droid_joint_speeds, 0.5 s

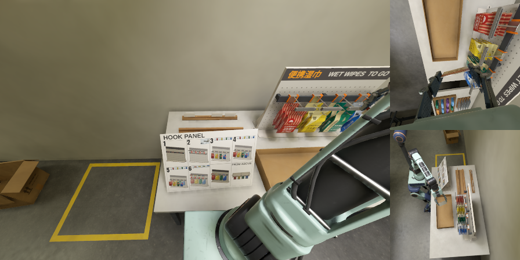R joints 55 13 -6 88 5 57 10, 329 -483 403, 22 -29 -93, 94 33 12, 77. Torso joints 322. Base. Camera -2 134 715, 66 -1 -75, -2 -100 0

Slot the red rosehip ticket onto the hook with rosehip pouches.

[-0.18, 0.33, 0.22, -0.66, -0.24, 0.79, -0.84, 0.45, 0.000, 0.000, 0.000, 0.000]
